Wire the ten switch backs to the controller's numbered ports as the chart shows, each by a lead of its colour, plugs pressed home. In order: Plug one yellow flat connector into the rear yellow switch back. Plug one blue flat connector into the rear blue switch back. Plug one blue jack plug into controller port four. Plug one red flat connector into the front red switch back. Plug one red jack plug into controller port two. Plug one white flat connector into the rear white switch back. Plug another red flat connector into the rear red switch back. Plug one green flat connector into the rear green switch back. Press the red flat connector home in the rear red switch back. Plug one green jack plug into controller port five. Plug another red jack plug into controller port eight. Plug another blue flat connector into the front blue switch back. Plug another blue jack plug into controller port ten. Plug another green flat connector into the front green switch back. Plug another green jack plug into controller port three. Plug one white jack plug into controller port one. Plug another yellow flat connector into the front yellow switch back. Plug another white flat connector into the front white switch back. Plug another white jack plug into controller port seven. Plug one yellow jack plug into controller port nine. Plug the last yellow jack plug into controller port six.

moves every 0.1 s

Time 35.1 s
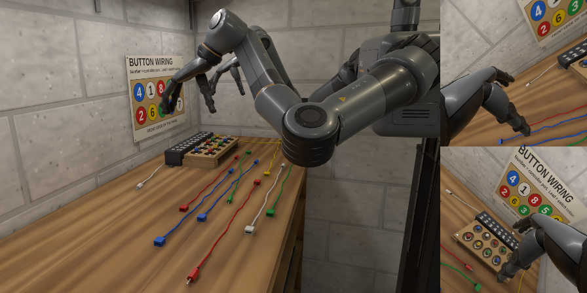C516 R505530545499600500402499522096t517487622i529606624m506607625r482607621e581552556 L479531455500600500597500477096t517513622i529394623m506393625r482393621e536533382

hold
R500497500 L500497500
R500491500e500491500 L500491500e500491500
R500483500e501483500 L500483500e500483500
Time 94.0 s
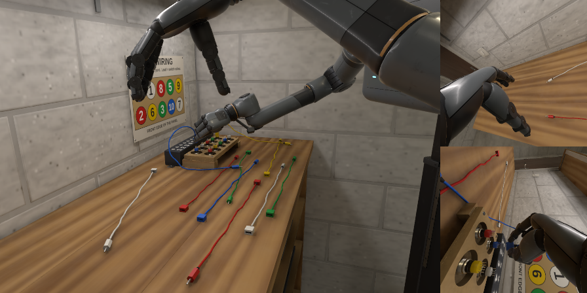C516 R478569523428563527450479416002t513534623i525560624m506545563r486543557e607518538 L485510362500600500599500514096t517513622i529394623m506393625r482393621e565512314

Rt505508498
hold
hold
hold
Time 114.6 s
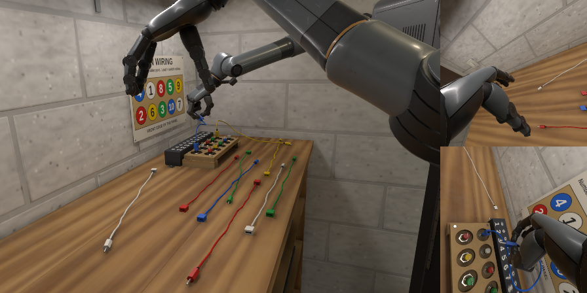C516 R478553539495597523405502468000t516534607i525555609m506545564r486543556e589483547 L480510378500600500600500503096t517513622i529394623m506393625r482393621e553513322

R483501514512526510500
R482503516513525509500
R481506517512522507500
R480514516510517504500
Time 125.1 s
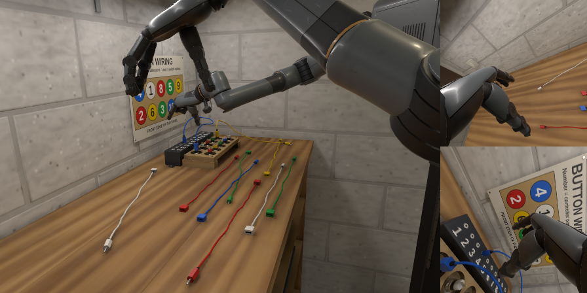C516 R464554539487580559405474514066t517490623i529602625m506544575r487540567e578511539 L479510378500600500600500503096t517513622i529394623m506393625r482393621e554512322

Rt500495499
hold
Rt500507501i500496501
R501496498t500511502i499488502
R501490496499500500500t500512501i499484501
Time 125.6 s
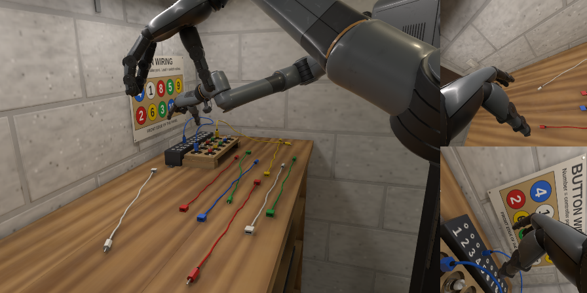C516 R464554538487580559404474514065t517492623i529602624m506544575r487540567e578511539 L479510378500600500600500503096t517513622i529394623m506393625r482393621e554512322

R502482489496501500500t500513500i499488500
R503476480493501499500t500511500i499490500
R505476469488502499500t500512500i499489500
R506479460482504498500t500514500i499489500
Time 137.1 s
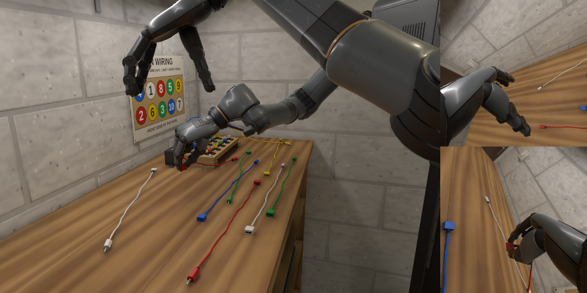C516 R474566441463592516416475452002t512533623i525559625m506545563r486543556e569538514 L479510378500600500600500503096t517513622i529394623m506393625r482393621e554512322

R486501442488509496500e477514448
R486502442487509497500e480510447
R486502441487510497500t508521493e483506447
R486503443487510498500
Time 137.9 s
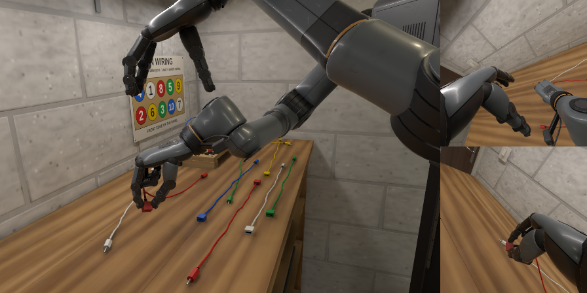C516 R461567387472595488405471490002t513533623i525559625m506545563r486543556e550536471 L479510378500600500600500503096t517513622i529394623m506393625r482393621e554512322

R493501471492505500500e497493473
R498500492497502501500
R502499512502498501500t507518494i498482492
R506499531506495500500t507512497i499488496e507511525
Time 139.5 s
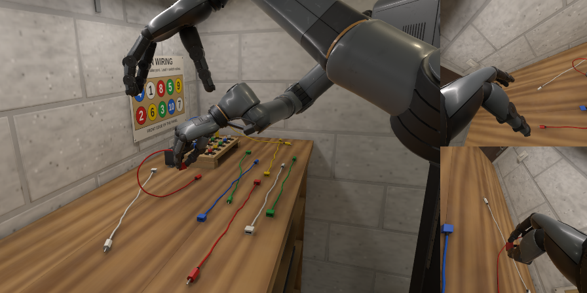C516 R475565443462591516417474451002t514533623i525559625m506545563r486543556e566533517 L479510378500600501600500503096t517513622i529394623m506393625r482393621e554512322

R511498544509493504500
R511498544508493504500t507519494i499481492
R511498543508493504500t507516495i499483493
R511498543508493505500t506514496i499485494
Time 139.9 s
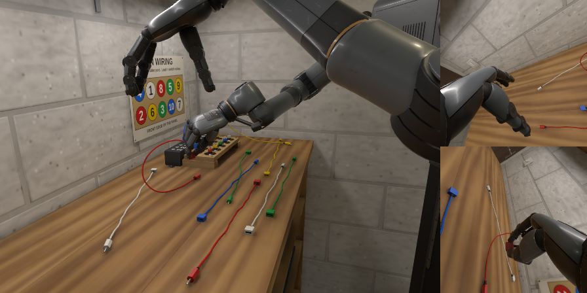C516 R479564462454586522424476439003t515533623i525560625m506545563r486543556e577524532 L479510378500600501600500503096t517513622i529394623m506393625r482393621e554512322

R511498543508493505500t505509498i499490497
R511499543508494506500t504511497i499489496e528471524
R511499544507494506500t504510497i499490496e530471521
R511499544507493506500t503511497i499489496
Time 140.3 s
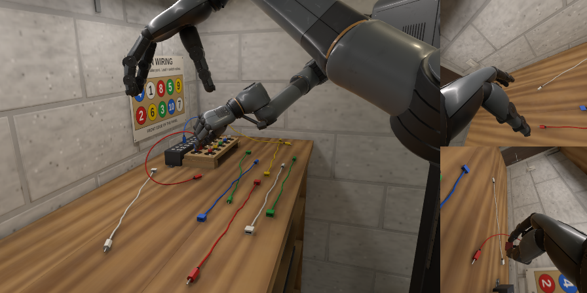C516 R484563481444579526433476429004t516532623i525560625m506545563r486543556e590511543 L479510378500600501600500503096t517513622i529394623m506393625r482393621e554512322

R511499544507493506500t503514496i499487495
R511499545507493507500t503516495i499485494
R511499544507493507500t503518494i498483493
R510501543506494507500t504520493i498481492
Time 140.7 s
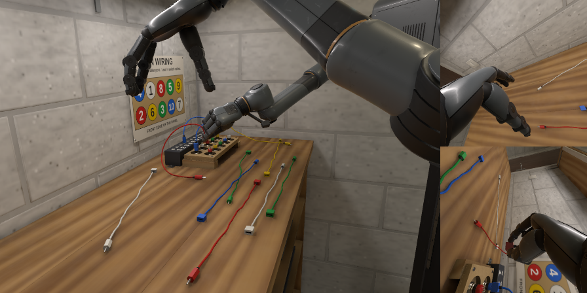C516 R488562498435571527443478421003t515533623i525560625m506545563r486543556e605505546 L479510378500600501600500503096t517513622i529394623m506393625r482393621e554512322

R509503541505495506500t505522492i498479491
R507507537504496505500
R504511531503497504500
R501513522
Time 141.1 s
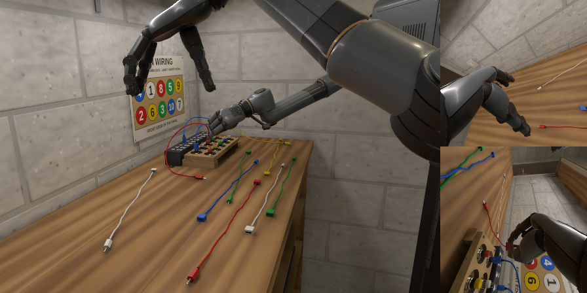C516 R491565514428564526451478416002t514533623i525559625m506545563r486543556e618514542 L480510378500600501600500503096t517513622i529394623m506393625r482393621e554512322

R500513515501500501500t506515496i499485494
R499510509t505509498i499491497
R499506505
R500503502
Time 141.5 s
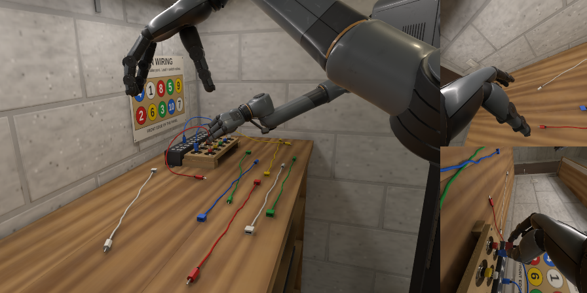C516 R491569518427563526451478415004t515532623i525560625m506545563r486543556e619519540 L479510378500600500600500503096t517513622i529394623m506393625r482393621e554512322

hold
hold
hold
R501502499499501501500
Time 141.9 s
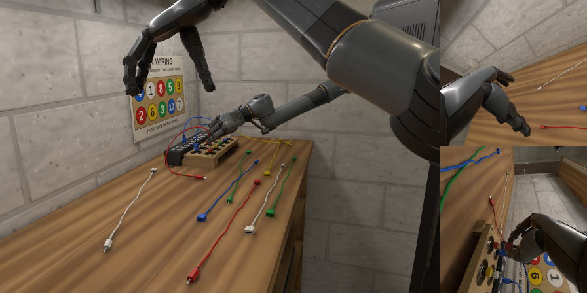C516 R491569518427563526451478416004t515532623i525560625m506545563r486543556e619519540 L479510378500600500600500503096t517513622i529394623m506393625r482393621e554512322

R502505499498503502500
R502506499
R502506499499502501500
R501505500499501501500
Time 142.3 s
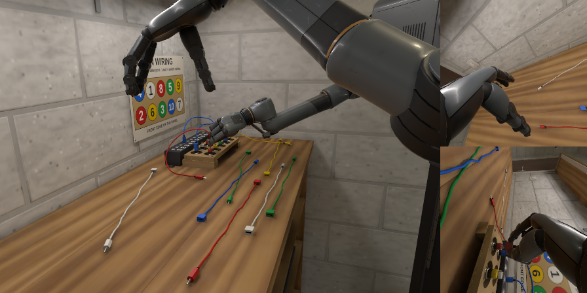C516 R492572517427562527449475418004t516532623i525560625m506545563r486543556e621524536 L479510378500600500600500503096t517513622i529394623m506393625r482393621e554512322

R500504501498500501500
R500502501497500502500
R500502501497500502500
R500503501497500502500t502513496i499488496
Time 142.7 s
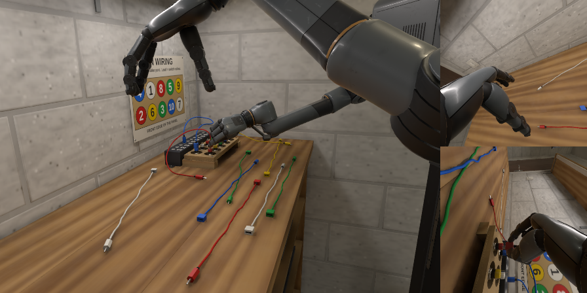C516 R492572517425561525450471419004t515532623i525560625m506545563r486543556e623528533 L480510378500600500600500503096t517513622i529394623m506393625r482393621e554512322

R499504501496500502500t503515496i499486495
R499504502496500502500t504517495i499484494
R499504502497500502500t504518494i498481492
R499504502498500501500t505520493i498479491
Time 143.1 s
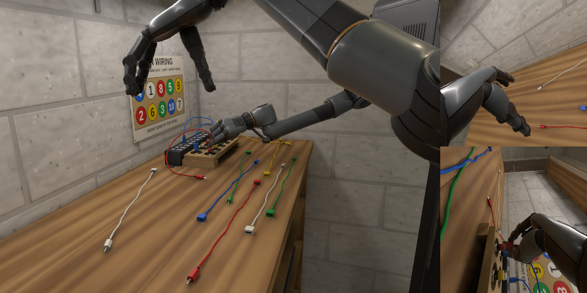C516 R491573517423560521451465420002t513534623i525560625m506545563r486543556e624532529 L480510378500600501600500503096t517513622i529394623m506393625r482393621e554512322

R500504502498501501500i498478490
Rt507520493
hold
R499503502
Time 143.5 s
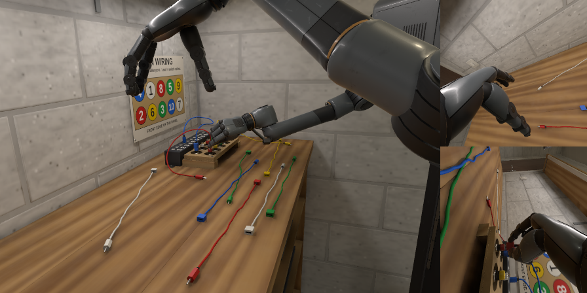C516 R491573517422559521451463421001t513534623i525560625m506545563r486543556e624534528 L480510378500600501600500503096t517513622i529394623m506393625r482393621e554512322

hold
hold
R498505502499500499500
R497507503498500499500
R497508503497500499500
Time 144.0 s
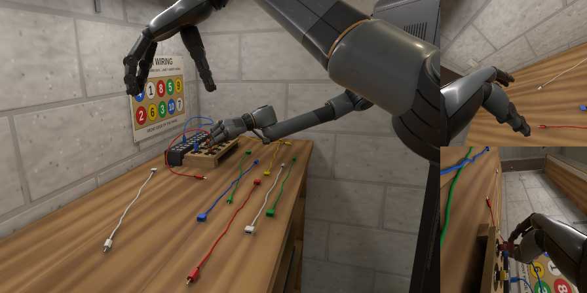C516 R491574517422560520451462422001t512535623i525560625m506545563r486543556e624534528 L480510378500600501600500503096t517513622i529394623m506393625r482393621e554512322

R497509503497500499500
R497510503497500499500
R497511503t509519493i498479491
R497510503499501499500
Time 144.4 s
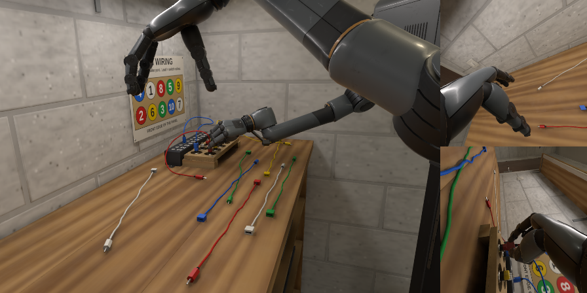C516 R491575517422561517451459423001t512535622i525560625m506545563r486543556e623535527 L480510378500600501600500503096t517513622i529394623m506393625r482393621e554512322

R496509503499501499500 L498501501
R495510503497500499500
R495510504495500499500t510519494
R494510504495500498500
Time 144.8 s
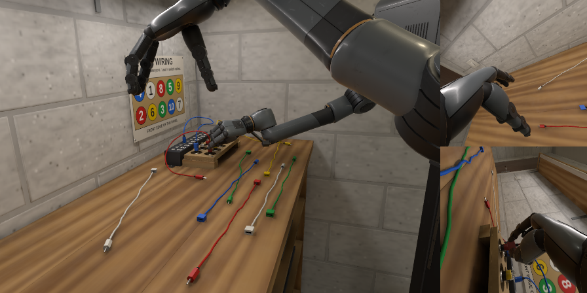C516 R491575518422561515451456425000t511535622i525560625m506545563r486543556e622536526 L480510378500600501600500503096t517513622i529394623m506393625r482393621e554512322

R493509504497500497500 L497501501
R493508503500501496500t507519494
R495505502502501495500
R497505502504500497500
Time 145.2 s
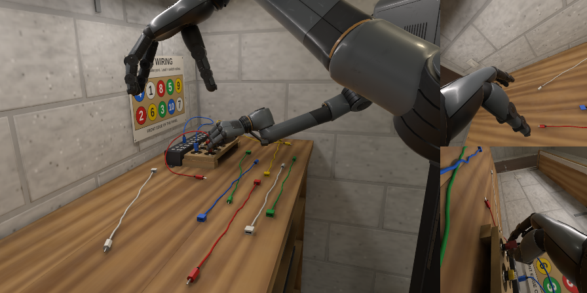C516 R490576518425565513449457426001t511535622i525560625m506545563r486543556e621533529 L480510378500600501600500503096t517513622i529394623m506393625r482393621e554512322

R498505502504500500500
R500502501503500502500 L497501502
R503499501503501504500
R504497500503501505500
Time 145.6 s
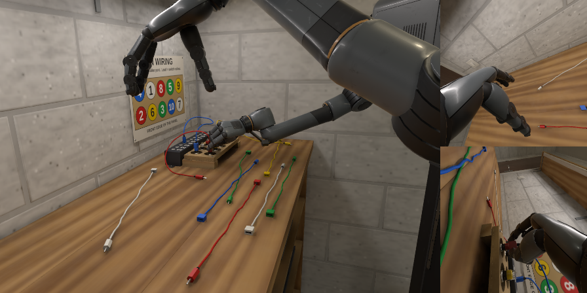C516 R490576518424563516450459424001t511535622i525560625m506545563r486543556e622535527 L480510378500600501600500503096t517513622i529394623m506393625r482393621e554512322

R504495500503500504500
R503495500503500502500
R503496500
hold
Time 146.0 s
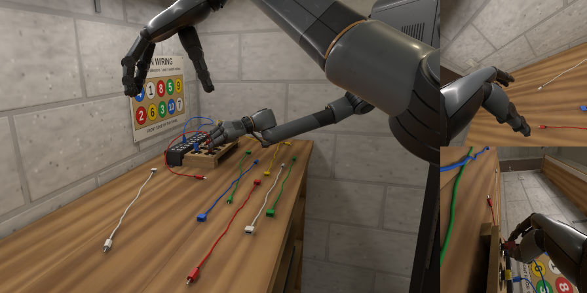C516 R491575518421559519451460422001t512535623i525560625m506545563r486543556e624536525 L479510378500600500600500503096t517513622i529394623m506393625r482393621e554512322

hold
R501499500 B500500500
hold
hold
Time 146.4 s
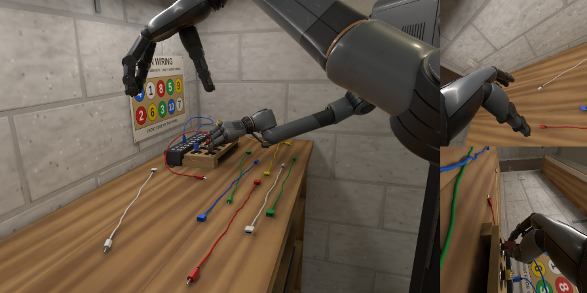C516 R491576518421559519452460422001t512535623i525560625m506545563r486543556e624537525 L479510378500600500600500503096t517513622i529394623m506393625r482393621e554512322

R502498500
hold
R501499500
hold
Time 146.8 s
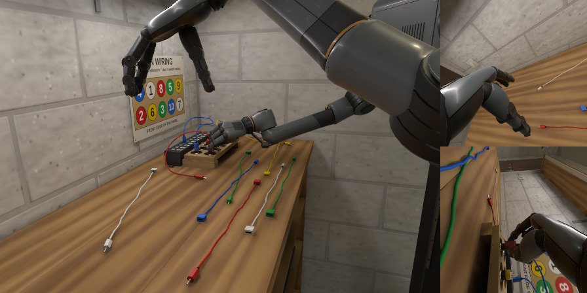C516 R490576518421559519452460422001t512535623i525560625m506545563r486543556e624537525 L479510378500600500600500503096t517513622i529394623m506393625r482393621e554512322

R501499500
hold
hold
R500500500
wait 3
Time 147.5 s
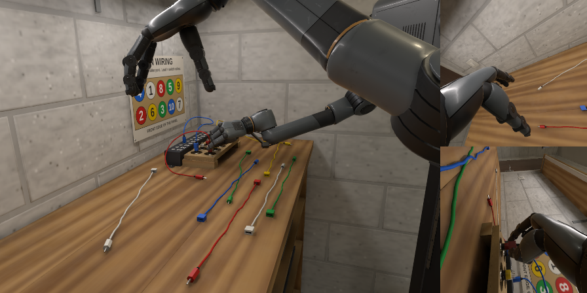C516 R490576518421558519452460422001t512535623i525560625m506545563r486543556e623537525 L479510378500600500600500503096t517513622i529394623m506393625r482393621e554512322

Rt504513496i499486495
R501499500t501503499i500497499
Rt500499500i500501500
Rt500499500i500501500
Rt500498500i500501500
Rt500498500i500502500
R500500500t502494500i501505499m500499503r500499502
Rt503495500m500499507r500499505
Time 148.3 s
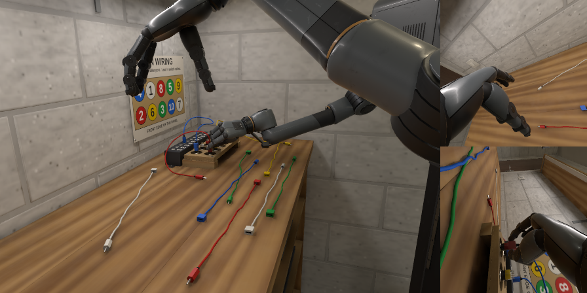C516 R490576518421558519452460422006t512531623i525563625m506545563r486543557e624537525 L480510378500600500600500503096t517513622i529394623m506393625r482393621e554512322

Rt504496501i500502500m500498507r500499505
Rm500500506r500499505
Rt502500500m500501505r500499505
Rm500501504r500499504
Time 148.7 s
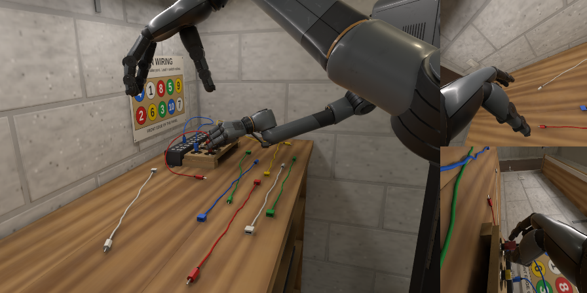C516 R490576518421558519452460422012t516526624i525566625m506543572r487541564e623537525 L479510378500600500600500503096t517513622i529394623m506393625r482393621e554512322

R501499500r500499503
R504496499
R507493499
R508491498
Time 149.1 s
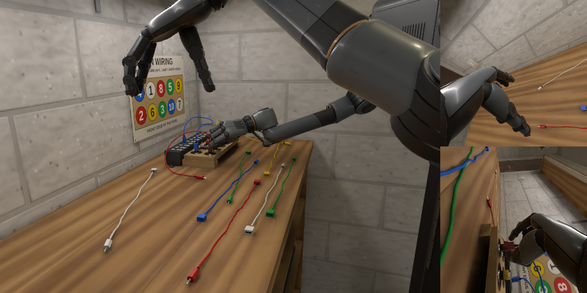C516 R491575517421559519452460422012t516527623i525566625m506544574r487540567e625536525 L479510378500600500600500503096t517513622i529394623m506393625r482393621e554512322

R510489497
R512486497
R513482497
R513477497
